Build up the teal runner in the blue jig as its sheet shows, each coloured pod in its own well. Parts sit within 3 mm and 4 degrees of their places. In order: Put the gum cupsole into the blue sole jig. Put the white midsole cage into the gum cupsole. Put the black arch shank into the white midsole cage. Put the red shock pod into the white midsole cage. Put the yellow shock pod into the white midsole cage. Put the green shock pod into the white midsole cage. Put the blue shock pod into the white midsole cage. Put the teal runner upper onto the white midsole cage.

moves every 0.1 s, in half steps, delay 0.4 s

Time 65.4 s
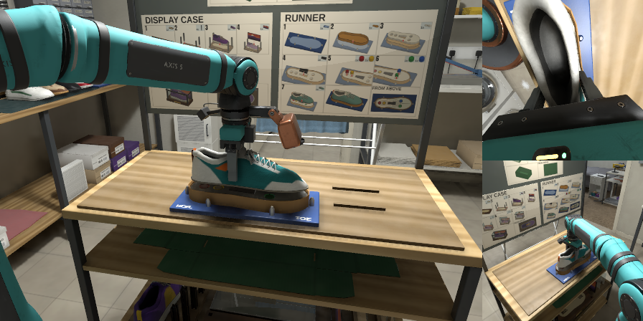C523 R497588434500600500522500598059

R497518498
hold
hold
R499500497500498500500
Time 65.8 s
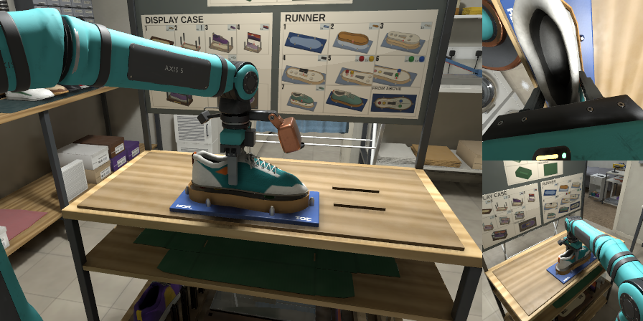C523 R497592434500600500522500598059

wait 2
R499500497499500502540
R499500497499500502540
R499500497500500500540
R498498499500500500530
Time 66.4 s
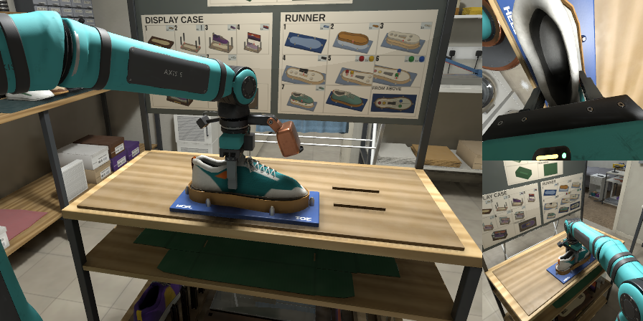C523 R497593434501600500522500598059

R498496499
hold
R498486499
R498468499
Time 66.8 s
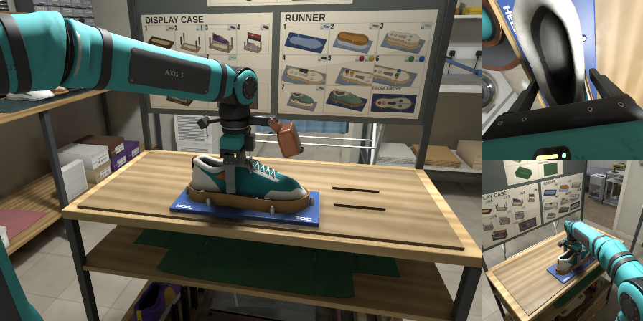C523 R497593434500600500522500598110

R498436499
R499402497
R498374496
R498358496
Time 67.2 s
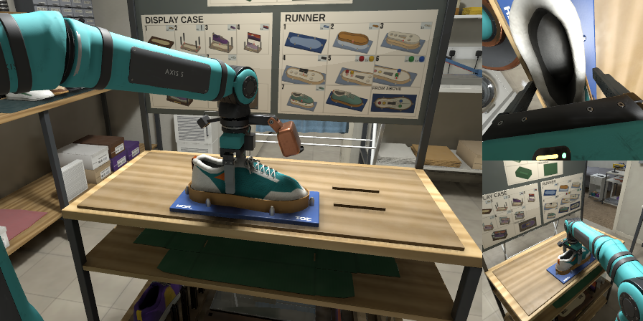C523 R497592434500600500522500598110

R497364498
R498386499
R498420499
R499456497
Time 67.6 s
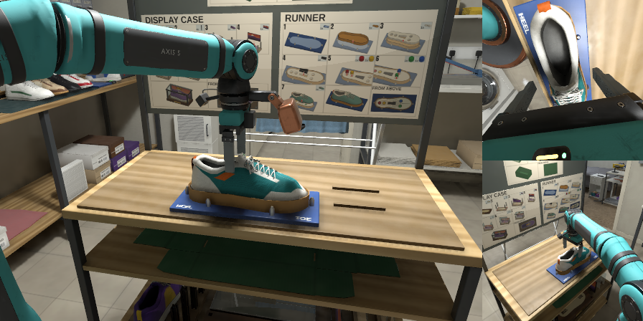C523 R497574434500600500522500598110

R499480497
hold
hold
hold
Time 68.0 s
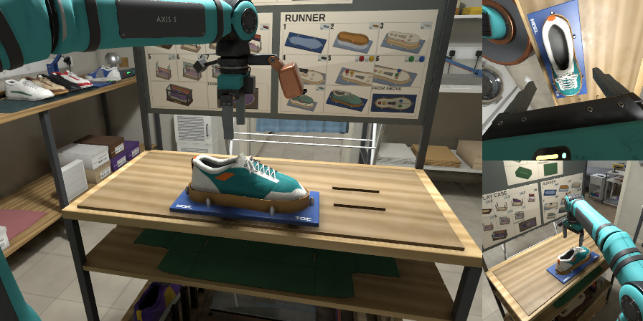C523 R497559434500600500522500598110

hold
hold
hold
hold
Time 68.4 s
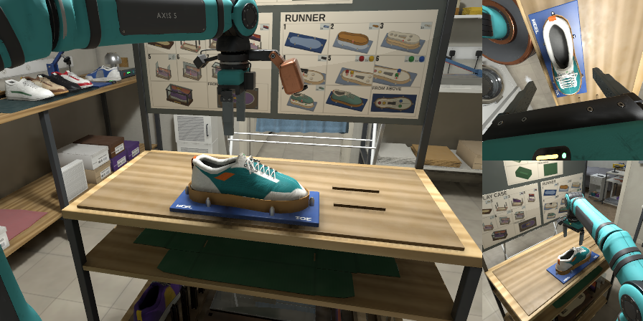C523 R497558434500600500522500598110

hold
hold
hold
hold
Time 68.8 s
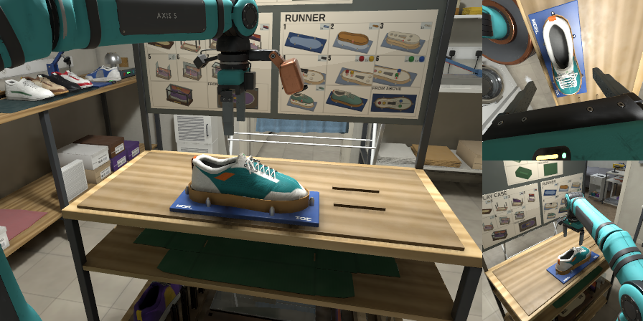C523 R497558434500600500522500598110

hold
hold
hold
hold
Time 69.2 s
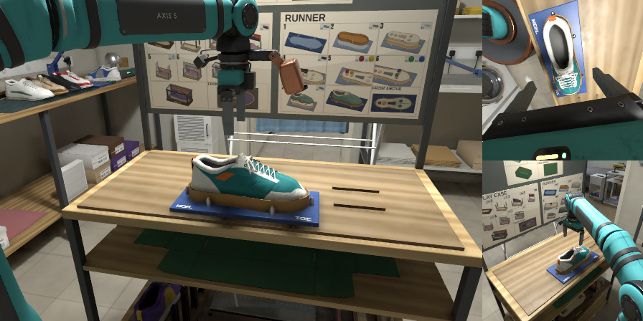C523 R497558434500600500522500598110

done
